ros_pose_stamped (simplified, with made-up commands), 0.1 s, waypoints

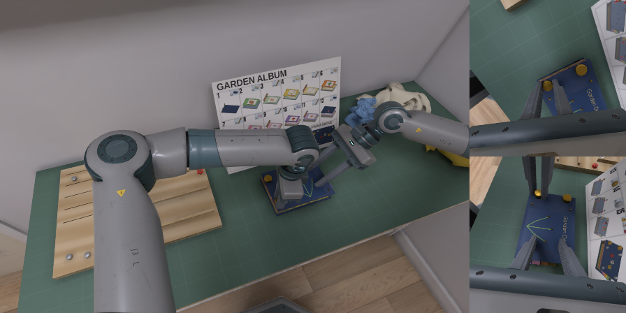R 519 -228 854, 0 59 -80, 100 0 0, 50. L 478 -88 852, 0 0 -100, 95 -31 0, 23. Base. Camera 223 143 1522, 54 -19 -82, -32 -95 1
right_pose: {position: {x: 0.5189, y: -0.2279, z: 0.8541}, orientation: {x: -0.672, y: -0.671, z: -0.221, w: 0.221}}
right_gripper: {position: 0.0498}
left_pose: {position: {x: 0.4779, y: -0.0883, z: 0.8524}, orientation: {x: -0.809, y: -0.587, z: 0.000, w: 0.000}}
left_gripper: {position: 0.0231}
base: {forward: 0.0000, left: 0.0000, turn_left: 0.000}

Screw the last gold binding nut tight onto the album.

right_pose: {position: {x: 0.5186, y: -0.2278, z: 0.8494}, orientation: {x: -0.674, y: -0.672, z: -0.217, w: 0.218}}
left_pose: {position: {x: 0.4781, y: -0.0886, z: 0.8525}, orientation: {x: -0.811, y: -0.585, z: 0.000, w: 0.001}}
left_gripper: {position: 0.0123}
base: {forward: 0.0001, left: 0.0004, turn_left: 0.000}
